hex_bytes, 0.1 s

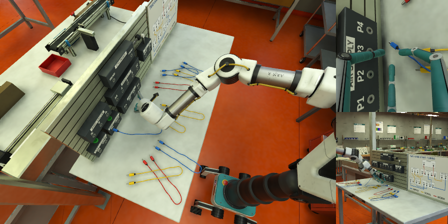R -151 846 549, -30 69 66, 29 72 -63, 35, tips 0 -24 199, 21 12 199, -21 12 199. Base. Camera 899, 2 87 49, 100 -2 0

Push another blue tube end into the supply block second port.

8157F18307FF7E97EECC5800800800800800800800800800800800800
